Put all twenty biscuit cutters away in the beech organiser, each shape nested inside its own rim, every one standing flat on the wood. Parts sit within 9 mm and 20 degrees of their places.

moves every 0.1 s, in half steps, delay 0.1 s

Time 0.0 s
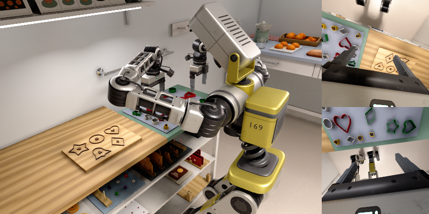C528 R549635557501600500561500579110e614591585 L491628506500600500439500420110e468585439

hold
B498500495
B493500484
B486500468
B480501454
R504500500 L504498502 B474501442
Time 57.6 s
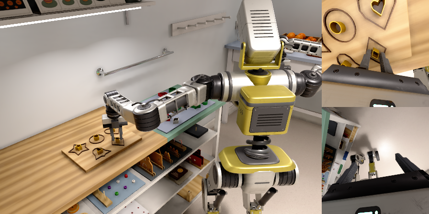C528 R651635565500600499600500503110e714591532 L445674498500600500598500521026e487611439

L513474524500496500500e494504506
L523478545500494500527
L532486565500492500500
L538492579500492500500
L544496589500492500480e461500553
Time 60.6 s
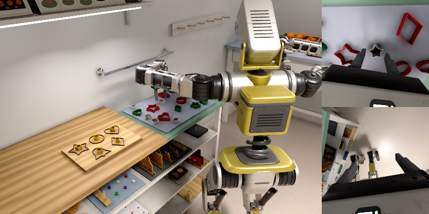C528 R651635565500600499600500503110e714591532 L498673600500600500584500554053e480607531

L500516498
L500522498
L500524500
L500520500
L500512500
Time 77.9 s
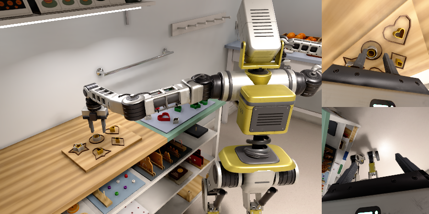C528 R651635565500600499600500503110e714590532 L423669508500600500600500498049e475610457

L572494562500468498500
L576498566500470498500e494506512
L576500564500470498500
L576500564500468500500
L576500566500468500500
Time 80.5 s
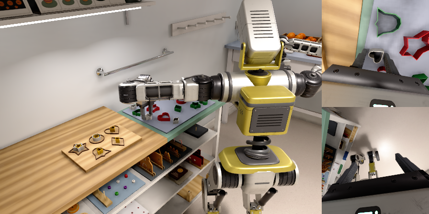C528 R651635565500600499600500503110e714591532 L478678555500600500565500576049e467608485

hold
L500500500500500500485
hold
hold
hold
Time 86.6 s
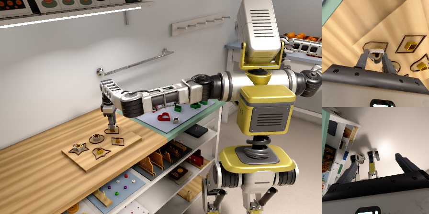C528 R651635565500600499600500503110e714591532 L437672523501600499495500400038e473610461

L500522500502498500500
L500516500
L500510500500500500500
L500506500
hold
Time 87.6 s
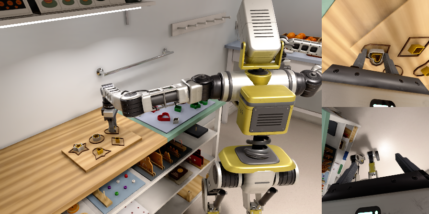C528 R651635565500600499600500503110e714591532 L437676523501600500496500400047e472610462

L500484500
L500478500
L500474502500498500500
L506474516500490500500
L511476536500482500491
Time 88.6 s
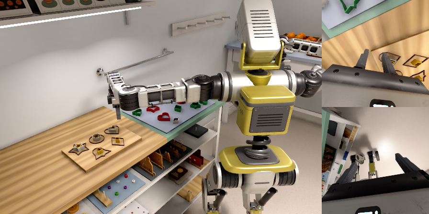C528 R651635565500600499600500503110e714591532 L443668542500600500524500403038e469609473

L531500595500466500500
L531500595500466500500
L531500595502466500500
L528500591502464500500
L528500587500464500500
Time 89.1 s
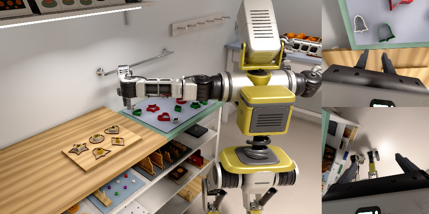C528 R651635565500600499600500503110e714591532 L451668568501600500554500416038e467607496

L526502579500466500500
L522506567500468502500
L515516548500472502500e515498548
L509526532500478500500e509500534
L504522518502488500500e504502518
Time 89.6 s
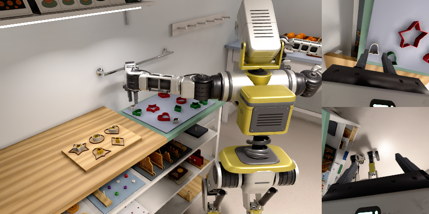C528 R651635565500600499600500503110e714591532 L457670586500600499577499436038e471606515

L502512508
hold
L500502498500500500500
hold
hold
hold
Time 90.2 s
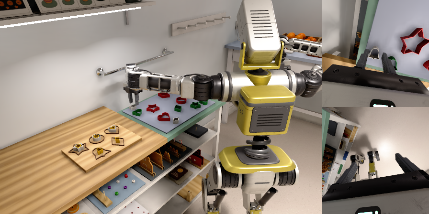C528 R651635565500600499600500503110e714591532 L457673587500600500579500439038e472606517

L498506500
L498514498
L500522500
L500524500
L500520500
L500512500
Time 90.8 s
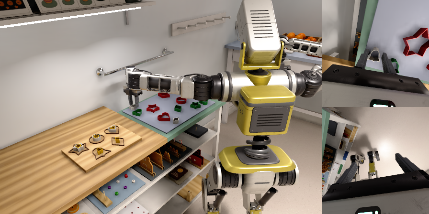C528 R651635565500600499600500503110e714591532 L457677587500600500579500439038e473608518

hold
hold
L500500500500500500485
hold
hold
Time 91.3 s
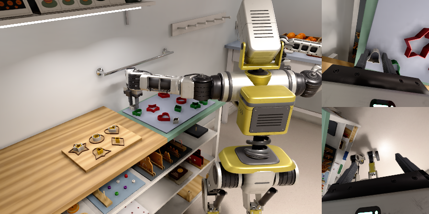C528 R651635565500600499600500503110e714591532 L457678587500600500579500439027e473608518

hold
L500500500500500500494
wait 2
L500490500
L500478500
L500468500
L498462496500498500500
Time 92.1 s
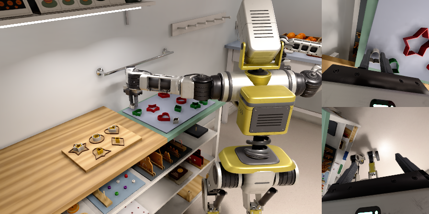C528 R651635565500600499600500503110e714591532 L457675587500600500579500439026e472608518

L493464480500490500500
L489470460500480500500
L482480436500470500500
L478488417500464500500
L473494403500462498500
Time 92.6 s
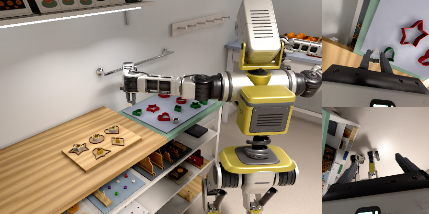C528 R651635565500600499600500503110e714591532 L454667576500600501588501453026e469606508

L471496395498462498500
L471500391498462500500
L471500391500462500500e507512402
L471500393500462498500e512514408
L471500393498462498500e518516413
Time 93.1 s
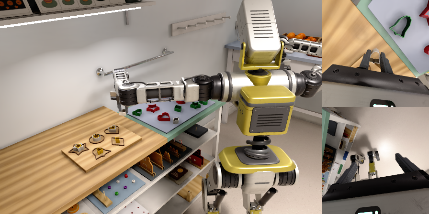C528 R651635565500600499600500503110e714591532 L446667547500600501599500488026e467608481

L471502393498462500500e524512413
L471502393500462500500e528512419
L469500391500464500500e532510423
L469500393500464500500e532506433
L471500393498462500500e536504435
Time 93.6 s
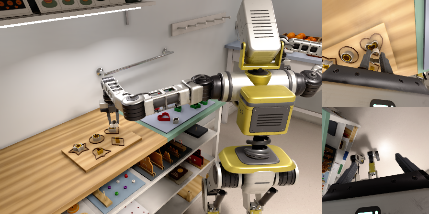C528 R651635565500600499600500503110e714591532 L438667518500600501597500523026e474611458

L471500393498462500500e535506445
L471500393498462500500
L471500399500462500500
L474502411500462500500
L478502425500464500500e521504475
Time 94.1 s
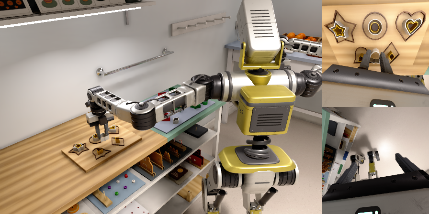C528 R651635565500600499600500503110e714591532 L430667490500600501583499556026e484612443

L485506444500470500500e516510484
L489508462498476500500
L495510480498486500500
L498510492
hold
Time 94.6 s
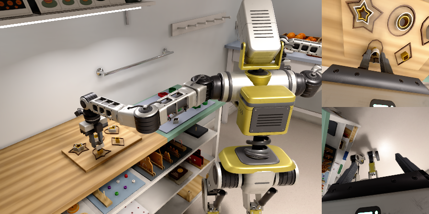C528 R651635565500600499600500503110e714591532 L427669478500600500569500573026e487613439

L500502502
hold
hold
L500500500
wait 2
L500504498
L502508498
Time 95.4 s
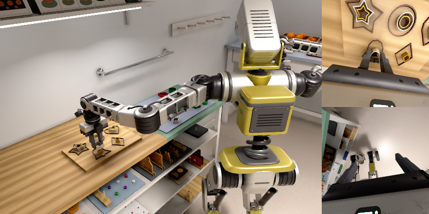C528 R651635565500600499600500503110e714591532 L427669479500600500569500573026e487613439

L502516498
L500522500
L500524500
L500520500
L500514500
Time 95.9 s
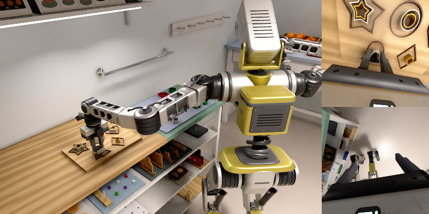C528 R651635565500600499600500503110e714591532 L427674478500600500569500573026e487614439

L500510500
L500506500500500502500
hold
hold
hold
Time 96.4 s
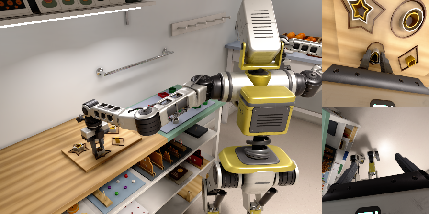C528 R651635565500600499600500503110e714591532 L427676478499600500569500573026e488615439

L500500500500500500510
L500500500500500500509
hold
hold
L500496500
L500488500
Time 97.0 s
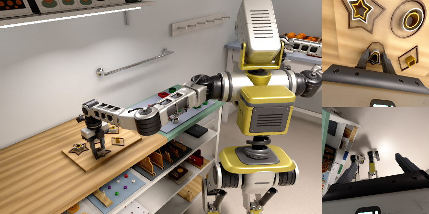C528 R651635565500600499600500503110e714591532 L427676478499600500569500573035e488615439

L500480500
L500476500e502498498
L504474508500496500500
L515474522500490500500
L527478541500484498503
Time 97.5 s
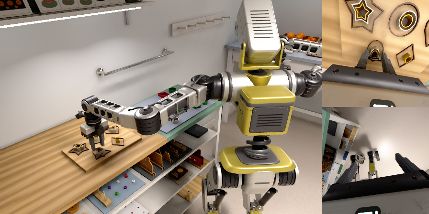C528 R651635565500600499600500503110e714591532 L427671479499600500568500574035e488614438

L540486561500480498500
L550492575500478500500e492508510
L558496580500476500500
L562500582502476500500
L566500580500476500500
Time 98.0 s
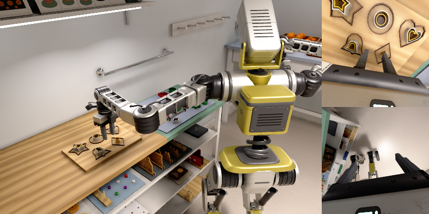C528 R651635565500600499600500503110e714591532 L439667495499600500553500585038e486614440

L568500576500476498500e479504527
L572500574500476498500e479506527
L576500570502476500500e479504531
L580500566500476500500e477498533
L582500564500476498500e475500537
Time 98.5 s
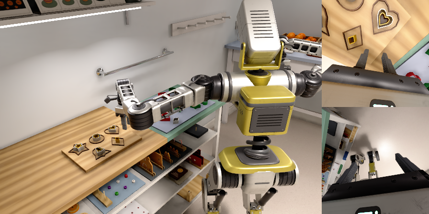C528 R651635565500600499600500503110e714591532 L458667516499600500533500594038e481614447

L586500560500476498500
L588498556502476498500
L591500550500476498500
L593500546500476498500e474496561
L595500541500476500500
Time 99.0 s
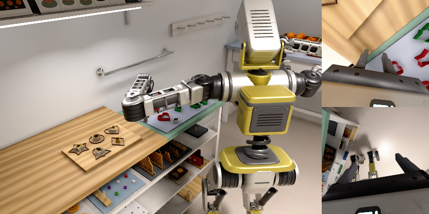C528 R651635565500600499600500503110e714591532 L482667531500600500511500599038e473612460

L595500537502476500500
L597500531500476498500
L589502526500476498500
L579504520500476498500
L562512512500478498500
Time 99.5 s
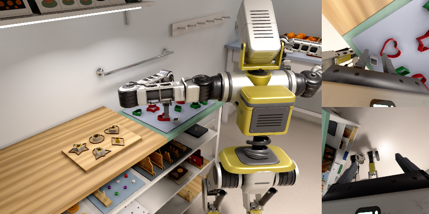C528 R651635565500600499600500503110e714591532 L507667541499600500489500599038e467609481

L546522509500480498500
L528524505500486500500
L512516502
L502508502
hold
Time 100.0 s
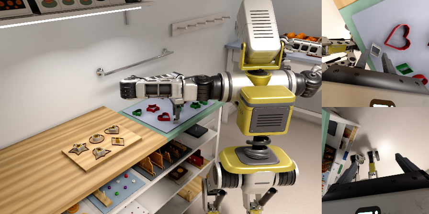C528 R651635565500600499600500503110e714591532 L518672543499600499475500597038e467607494

hold
L500500500
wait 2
L500508498
L500514498
L498522498
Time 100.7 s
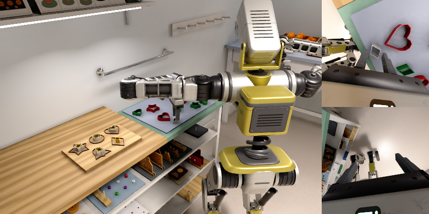C528 R651635565500600499600500503110e714591532 L518674543500600499475500597038e467607494

L500524500
L500520500
L500510502
L500504500
hold
